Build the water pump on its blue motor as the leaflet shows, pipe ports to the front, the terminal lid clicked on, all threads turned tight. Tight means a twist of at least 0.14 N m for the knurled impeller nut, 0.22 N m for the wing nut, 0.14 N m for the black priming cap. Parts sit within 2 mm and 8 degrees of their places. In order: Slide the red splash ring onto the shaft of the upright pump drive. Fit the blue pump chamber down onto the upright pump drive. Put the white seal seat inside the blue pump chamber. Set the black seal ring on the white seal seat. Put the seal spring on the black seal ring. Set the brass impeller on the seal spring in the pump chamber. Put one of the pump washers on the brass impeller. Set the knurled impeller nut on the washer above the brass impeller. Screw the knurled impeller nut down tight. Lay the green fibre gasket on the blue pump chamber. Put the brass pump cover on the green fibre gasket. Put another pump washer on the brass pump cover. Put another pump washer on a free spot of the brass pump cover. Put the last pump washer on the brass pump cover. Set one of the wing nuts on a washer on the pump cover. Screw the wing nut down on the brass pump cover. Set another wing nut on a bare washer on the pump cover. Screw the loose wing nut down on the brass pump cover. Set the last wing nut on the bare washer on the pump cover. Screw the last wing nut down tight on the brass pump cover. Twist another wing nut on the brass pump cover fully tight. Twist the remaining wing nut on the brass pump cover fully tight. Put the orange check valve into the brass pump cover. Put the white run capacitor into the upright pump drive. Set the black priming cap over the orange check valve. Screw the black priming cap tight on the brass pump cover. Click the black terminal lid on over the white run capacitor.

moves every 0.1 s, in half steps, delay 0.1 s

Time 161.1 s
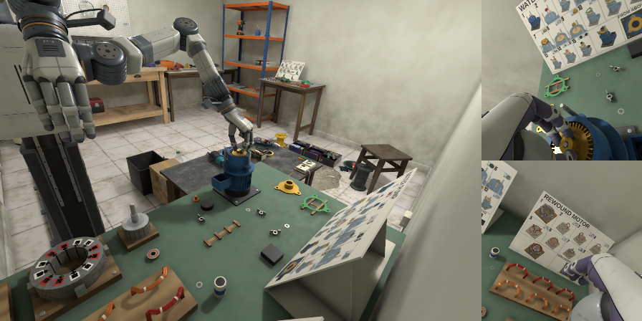C528 R429535351501600500559500419096t515488623i521606624m504606625r487607622l472604602e345455336 L504584436500600500409500541011t516466624i524439625m506441624r490457556l478459551e444495508

L500498498498524500500
L500498498498522500500
L500498498500524500500
L500500498500524500500
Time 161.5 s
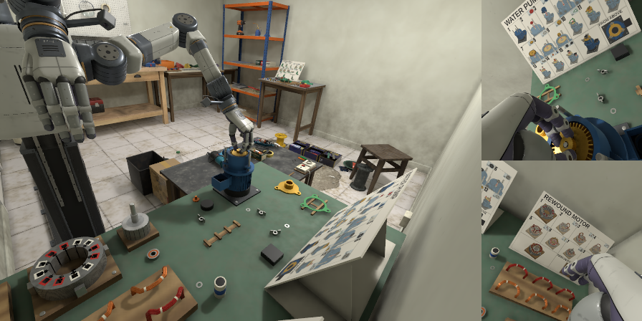C528 R429535351501600500559500419096t515488623i521606624m504606625r487607622l472604602e345455336 L504584436500600500416500554010t517465624i525440625m506441625r490457556l478459551e444491507

L500500498500524500500t499472487
L498500498500524500500
L498498498500520500500
L498498496500516500500
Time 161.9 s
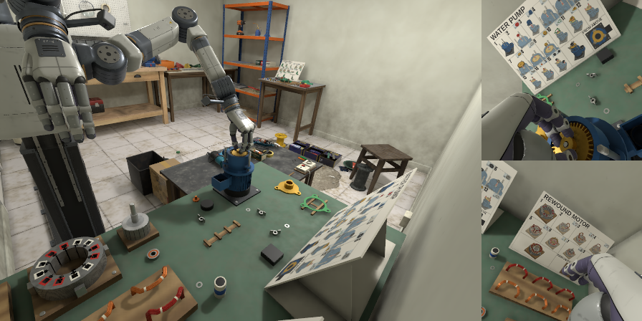C528 R429535351501600500559500419096t515488623i521606624m504606625r487607622l472604602e345455336 L504584436500600500426500567010t517465624i525439625m506441624r490457556l478459551e445486503

L500498496500512500500
L500498496500508500500
L498498498500508500500
L498498498500508502500
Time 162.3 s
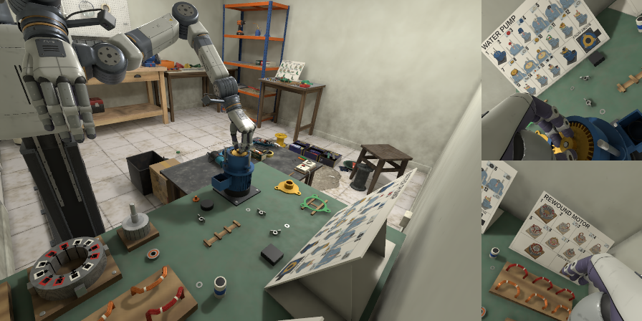C528 R429535351501600500559500419096t515488623i521606624m504606625r487607622l472604602e345455336 L504584436500600500431500572010t517465624i525439625m506441624r490457556l478459551e445485502

L500498496500508502500t497472488m500511495
L498498496500508500500
L498498496500508500500
L498500498500508500500
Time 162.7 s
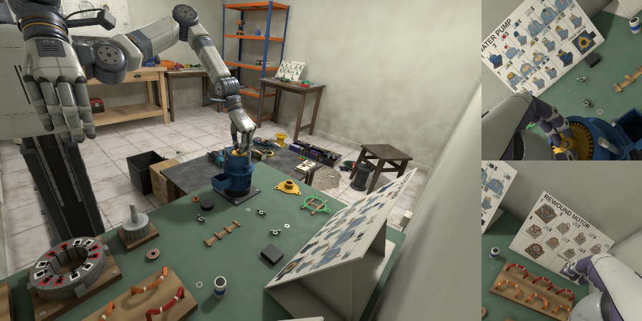C528 R429535351501600500559500419096t515488623i521606624m504606625r487607622l472604602e345455336 L504584436500600500434500575010t517465624i525439626m506441625r490457556l478459551e445487504

L498500498500508502500
L498500498500510500500t496472487m500510495
L498500496500510500500
L498500496500510500500
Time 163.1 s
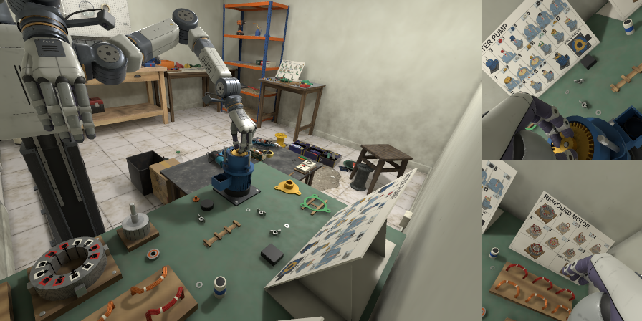C528 R429535351501600500559500419096t515488623i521606624m504606625r487607622l472604602e345455336 L504584436500600500438500579010t517466624i525439626m506441625r490457556l478459551e444490506

L498500496500508502500
L498500498500508502500t495472487
L498500498500508502500
L498500498500510500500
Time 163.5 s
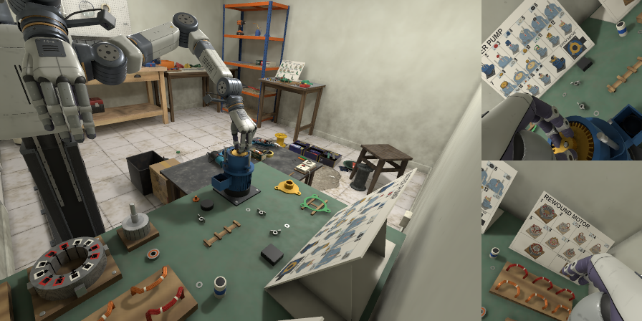C528 R429535351501600500559500419096t515488623i521606624m504606625r487607622l472604602e345455336 L504584436500600500442500582010t517466624i525439626m506441625r490457556l478459551e444493508

L500500498500498500500
hold
Lt494472487
hold
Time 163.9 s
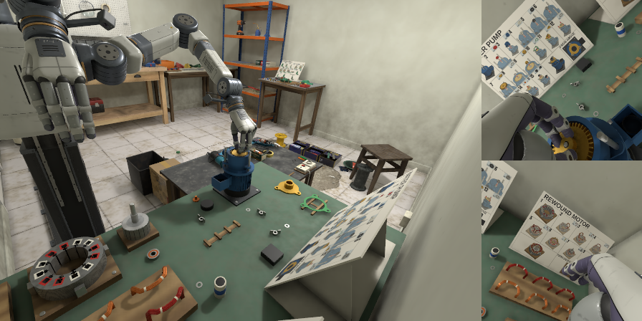C528 R429535351501600500559500419096t515488623i521606624m504606625r487607622l472604602e345455336 L504584436500600500442500581010t517466624i525439625m506441625r490457556l478459551e444492507

hold
Lt495468485i496518492m500512494
Lt496466483i496520492m500513493
L500500500500506500500t496465482i496520491m500514493
L500500500500512500500
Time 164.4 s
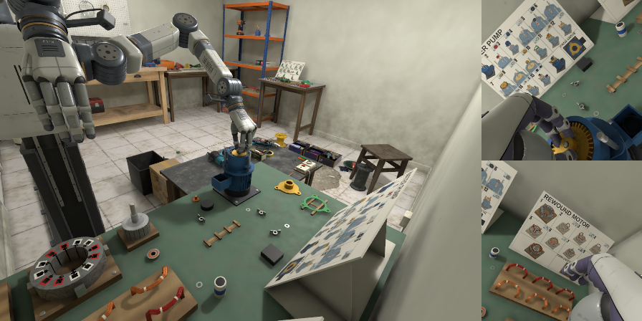C528 R429535351501600500559500419096t515488623i521606624m504606625r487607622l472604602e345455336 L504584436500600500442500582010t516466624i527441625m506441625r490457556l478459551e444493508

L500500498500516500500
L500500498500516502500i493518492
L500500498500514502500
L500500498500510502500
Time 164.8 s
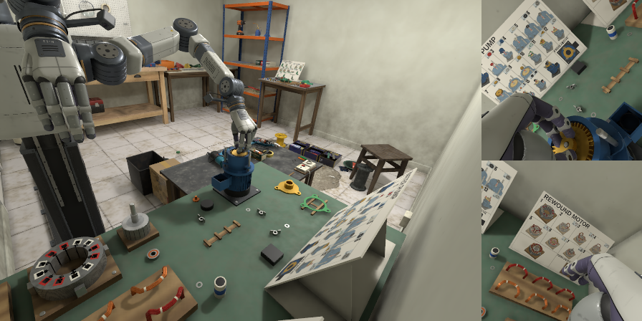C528 R429535351501600500559500419096t515488623i521606624m504606625r487607622l472604602e345455336 L504584436500600500450500587010t517465624i524440625m506441625r490457556l478459551e443497509

L500500500500496500500
L500500500500494500500
hold
hold
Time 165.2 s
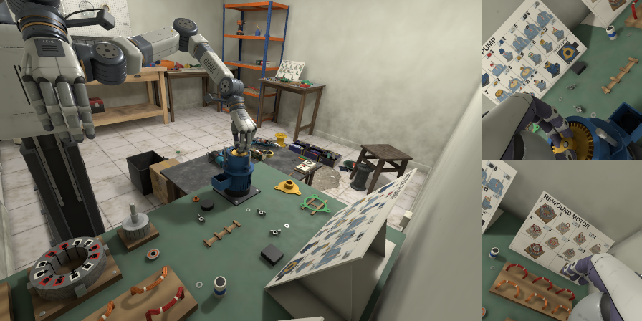C528 R429535351501600500559500419096t515488623i521606624m504606625r487607622l472604602e345455336 L504584436501600500449501586010t516465624i524439625m506441625r490457556l478459551e443496509

hold
Lt496478491i498513495m500509496
Lt499496499i500502499m500502499
Lt500502500i500498500m500498500
Lt500504500i499496500m500496500
Lt499508500i500492500m500492500r500501501l500501501
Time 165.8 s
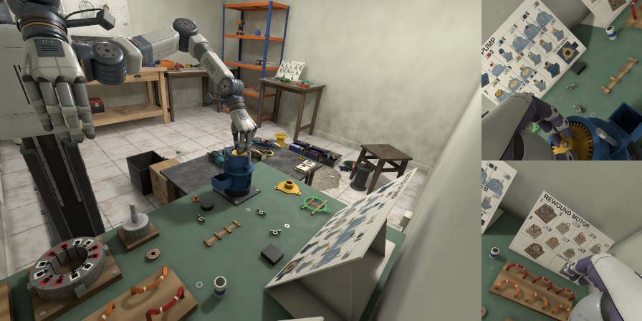C528 R429535351501600500559500419096t515488623i521606624m504606625r487607622l472604602e345455336 L504584436500600500449500586014t517467624i525437625m505440625r490457556l478459551e443497509

Lt498512500i500489500m501487500r500500503l501503503
Lt499509500i500493500m501491500r500501504l500501504
Lt499504500i499498500m501496500r500501503l501501503
Lr500503504l501500505
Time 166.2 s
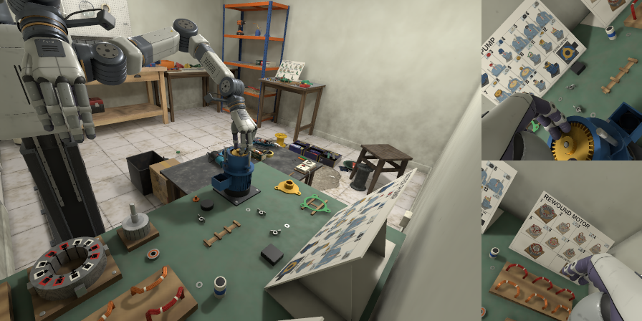C528 R429535351501600500559500419096t515488623i521606624m504606625r487607622l472604602e345455336 L504584436500600500449500586035t515478624i524428625m506429625r490458559l478461554e443497509

Lr500502504
hold
Lr500500502l500500502
Lr500500502
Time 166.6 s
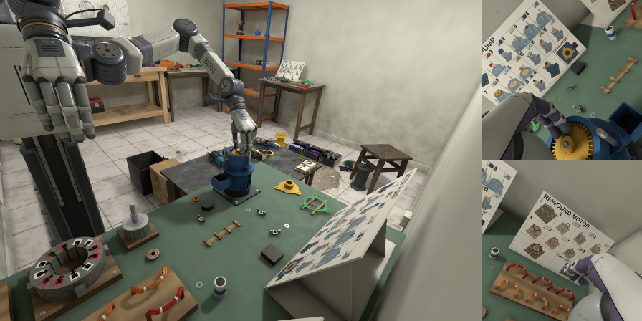C528 R429535351501600500559500419096t515488623i521606624m504606625r487607622l472604602e345455336 L504584436500600500449500586034t515478624i523429625m507429625r490460566l479461559e443497509

Lr500500502
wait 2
L500492500
L500482500
L500468500
L500462500
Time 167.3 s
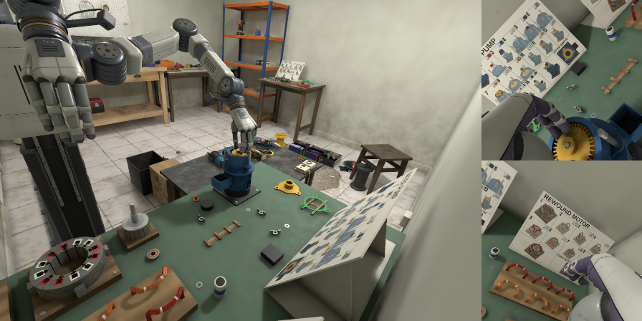C528 R429535351501600500559500419096t515488623i521606624m504606625r487607622l472604602e345455336 L504582436500600500449500586034t515478624i523429625m507429625r490460566l479461559e442496510

L500470500
L500486500
hold
hold
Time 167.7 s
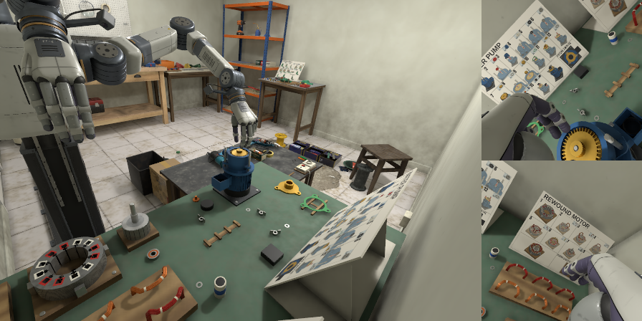C528 R429535351501600500559500419096t515488623i521606624m504606625r487607622l472604602e345455336 L504577436500600500449500586034t515478624i523429625m507429625r490460566l479461559e441495510

hold
Li500499500
Lt499506501i499492502m499507497
Lt500517502i497480502m498521482
Lt500528500i494472499m499525465
Lt501528497i493475496m501519458
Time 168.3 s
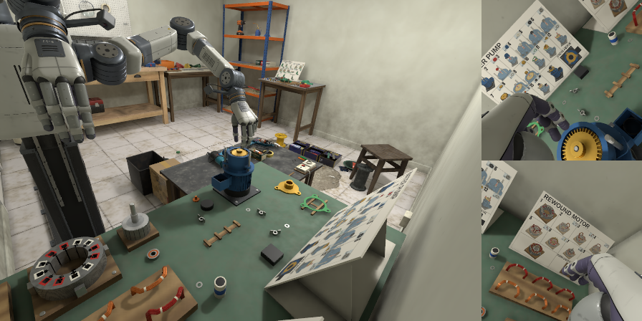C528 R429535351501600500559500419096t515488623i521606624m504606625r487607622l472604602e345455336 L504577436500600500449500586045t515489626i522414628m505444614r490460566l479461559e441495510

Lm501508472
Lt500508498m501502485
Lm500500494
hold
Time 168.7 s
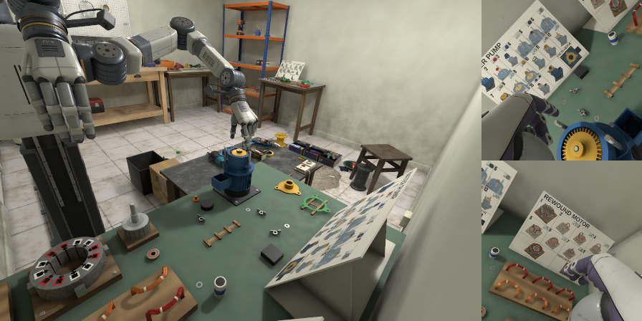C528 R429535351501600500559500419096t515488623i521606624m504606625r487607622l472604602e345455336 L504577436500600500449500586071t515512623i516395624m506457577r490460566l479461559e441495510

hold
hold
Le496522510
Le493540518
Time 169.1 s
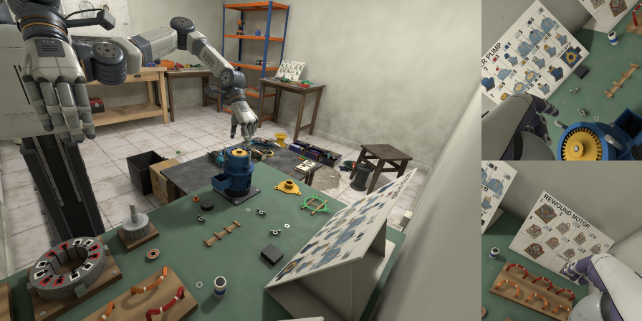C528 R429535351501600500559500419096t515488623i521606624m504606625r487607622l472604602e345455336 L504577436500600500449500586071t515512623i516395624m506456575r490460566l479461559e441496511

Le491548520
Le493546516
Le493546514
Le493550514
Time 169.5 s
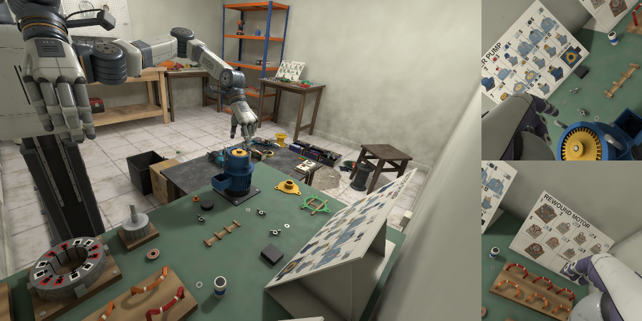C528 R429535351501600500559500419096t515488623i521606624m504606625r487607622l472604602e345455336 L504577436500600500449500586071t515512623i516395624m506456575r490460566l479461559e439506514

Le494550512
Le494550510
Le494550508
Le496556508
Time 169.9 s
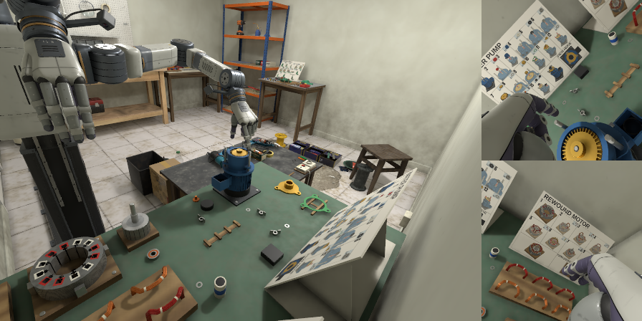C528 R429535351501600500559500419096t515488623i521606624m504606625r487607622l472604602e344456336 L504577436500600500449500586071t515512623i516395624m506456575r490460566l479461559e438515516

Le494556504
Le494556502
L500502500e496552500
Le498540498
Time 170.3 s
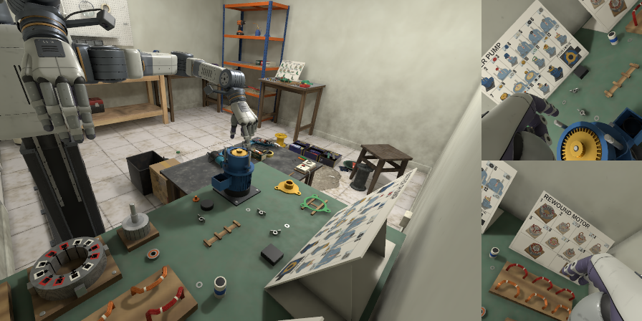C528 R429535351501600500559499419096t515488623i521606624m504606625r487607622l472604602e345455336 L504577436500600500449500586071t515512623i516395624m506456575r490460566l479461559e437526517

hold
hold
hold
hold
hold
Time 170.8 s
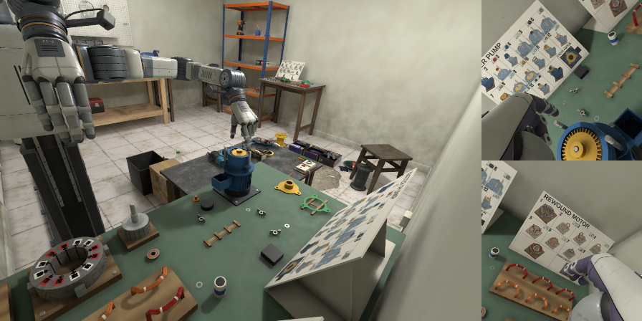C528 R429535351501600500559500419096t515488623i521606624m504606625r487607622l472604602e345455336 L504577436500600500449500586071t515512623i516395624m506456575r490460566l479461559e437529517

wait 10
Lt500489501i499517500
Li499519496
Lt500487500i500516493
Lt500490496i501513484
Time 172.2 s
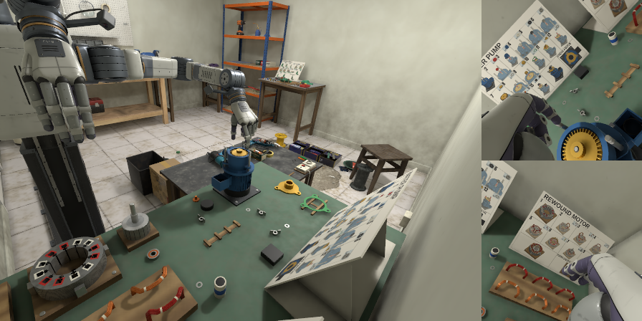C528 R429535351501600500559500419096t515488623i521606624m504606625r487607622l472604602e345455336 L504577436500600500449500586050t515500624i515414620m506456575r490460566l479461559e437529517

Lt500489490i502511488
Lt500488484i501510492
Lt501490486i501509498
Lt501489491i501511499
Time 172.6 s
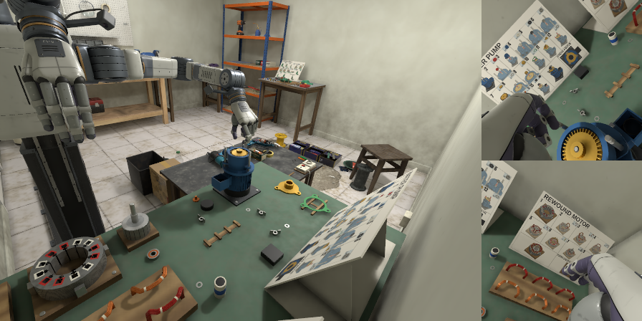C528 R429535351501600500559500419096t515488623i521606624m504606625r487607622l472604602e345455336 L504577436500600500449500586028t516485610i516428608m506456575r490460566l479461559e437529517

Lt501490497i501505500
Lt501488499i500505500
Lt500500499i501502499m500500499
Lt500496498i501509496m500500497r500499498l500500498
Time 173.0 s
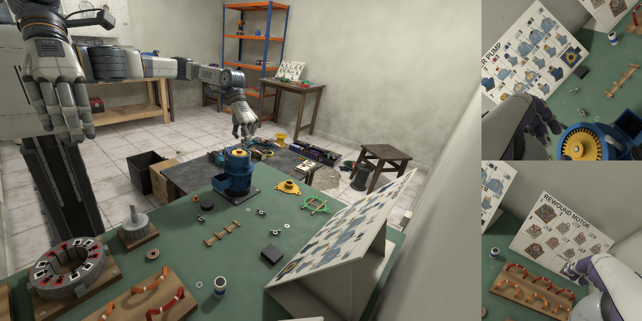C528 R429535351501600500559500419096t515488623i521606624m504606625r487607622l472604602e345455336 L504577436500600500449500586013t517474606i517435608m506457574r490460566l479461559e437529517

Lt501500500i500501500m501500500r500500501l500500501
Lt501498501m500500501r500500501
Lt500497501
Lt500495498i501505498m500500499r500500499l501500499
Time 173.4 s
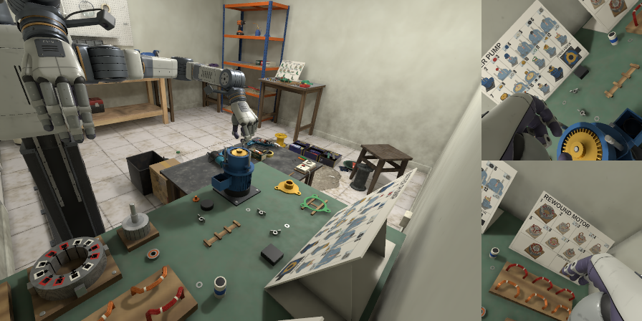C528 R429535351501600500559500419096t515488623i521606624m504606625r487607622l472604602e345455336 L504577436500600500449500586011t518473607i518436608m506457574r490460566l478461560e437529517

Lt500498500i500499500m500499500r500500499l501500500
Li500499500r500499500
L508496498500494500500m500500501r500500501
L522488493498482502500
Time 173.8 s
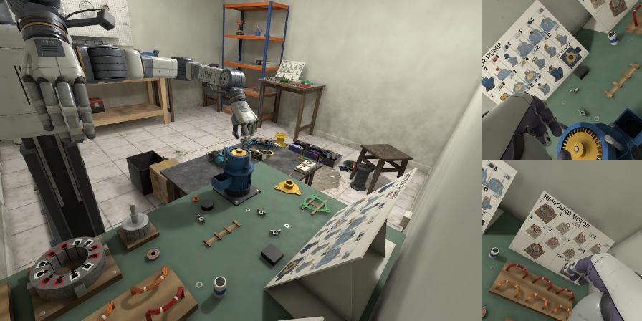C528 R429535351501600500559500419096t515488623i521606624m504606625r487607622l472604602e345455336 L505577436500600500448500585010t518471607i518436607m506456574r490459566l479461560e437529517

L547492486498468502500
L569504479496456504500
L587520474494448506500
L599532470492440506500
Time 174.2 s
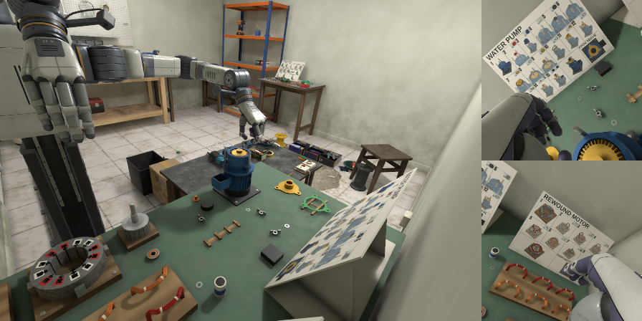C528 R429535351501600500559500419096t515488623i521606624m504606625r487607622l472604602e345455336 L516577433498600497427501569010t518471607i518436607m506457574r490460566l479461560e445526512

L605544468492434506500
L603550468492432504500
L601556468492430502500
L597560470492432500500
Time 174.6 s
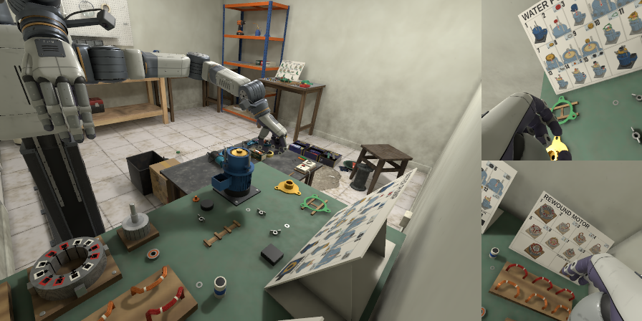C528 R429535351501600500559499419096t515488623i521606624m504606625r487607622l472604602e345455336 L537586426497599490405500530010t518471607i518436607m506457574r490460566l479461560e460523499

L593566470490432500500
L589572470490432498500
L583576469490432498500e569498385
L579582469490432496500
